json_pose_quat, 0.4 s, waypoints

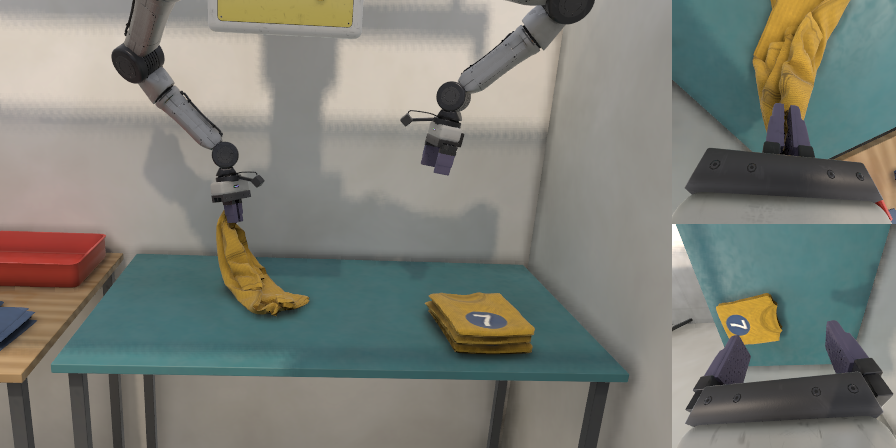R 163 -376 381, -2 17 -98, 99 13 0, 94. L 278 140 189, -17 -17 -97, -72 69 0, 5. Base. Camera -1334 -50 668, 96 -5 -29, -4 -100 5
{"right": {"position": [0.163, -0.376, 0.381], "rotation": [0.065, -0.657, -0.748, -0.058], "gripper": 0.094}, "left": {"position": [0.278, 0.140, 0.189], "rotation": [0.111, 0.391, -0.912, 0.047], "gripper": 0.005}, "base": [0.000, 0.000, 0.000]}

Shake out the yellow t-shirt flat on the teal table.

{"right": {"position": [0.163, -0.376, 0.380]}, "left": {"position": [0.306, 0.171, 0.165], "rotation": [0.119, 0.390, -0.912, 0.051], "gripper": 0.007}}
